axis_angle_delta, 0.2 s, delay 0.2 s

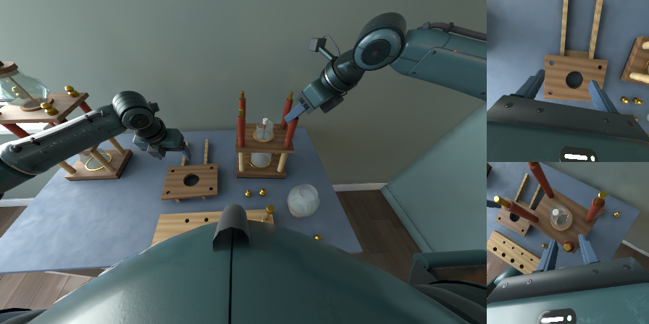R 484 -164 278, 38 33 -86, 66 -75 0, 40. L 472 204 142, 26 -2 -96, -7 -100 0, 84. Base. Head -3 50. Camera 106 -4 534, 64 -3 -77, -5 -100 0

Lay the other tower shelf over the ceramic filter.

right position: 0.2 -1.8 4.9; rotation: 0.00 -0.01 -1.00 2.4
left position: -2.3 2.8 -6.4; rotation: -0.01 0.00 1.00 7.2
